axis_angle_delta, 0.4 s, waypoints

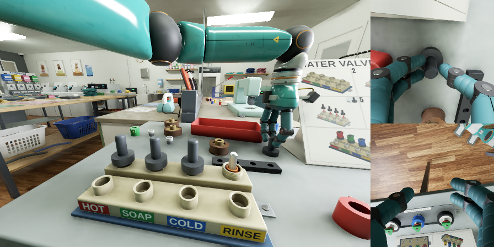R 361 -292 242, 1 0 -100, -52 86 0, 49, tips 0 -34 146, 12 33 147, -12 33 147. L 572 133 46, 0 -2 -100, -79 -61 1, 18, tips 0 17 145, 12 -17 147, -12 -18 146. Base. Camera 172 68 186, 66 70 -28, 73 -68 0

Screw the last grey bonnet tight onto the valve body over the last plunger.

right gripper: 5.0; thumb: 0.0 -0.1 0.0; index: 0.0 0.0 0.0; middle: 0.0 0.0 0.0
left position: 0.0 0.0 0.0; gripper: 0.5; thumb: 0.0 -0.6 0.0; index: 0.0 0.8 0.0; middle: 0.0 0.6 0.0
base: 0.0 0.0 0.0
